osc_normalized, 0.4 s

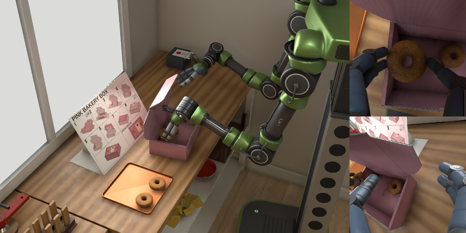R 609 -214 201, 71 49 -52, 36 -87 -33, 99, tips 0 -59 146, 12 58 147, -12 58 147. L 596 77 119, 46 1 -89, 0 -100 -1, 62, tips 0 39 145, 12 -39 147, -12 -39 146. Base. Camera 163 1589 1414, 20 -77 -61, -97 -26 0

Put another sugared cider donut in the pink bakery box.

[0.002, -0.002, -0.002, 0.000, 0.000, 0.000, -0.58, 0.000, 0.000, 0.000, 0.000, 0.000, 0.000, 0.000, 0.000, 0.000, 0.009, -0.148, -0.046, -0.013, 0.008, -0.011, 0.08, 0.000, 0.000, 0.000, 0.000, 0.000, 0.000, 0.000, 0.007, 0.000, 0.000, 0.000, 0.000]
